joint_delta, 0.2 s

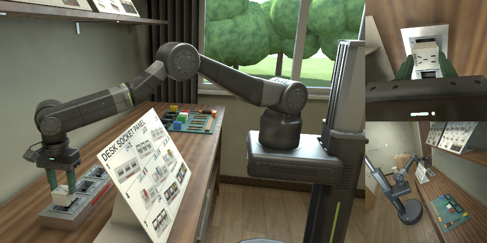R joints -37 78 26 0 77 127, 701 395 104, 0 0 -100, 100 0 0, 49. Torso joints 520. Base. Camera 215 998 541, 20 -93 -32, -98 -21 0

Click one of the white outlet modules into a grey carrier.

R503503511508477495490 B500500500
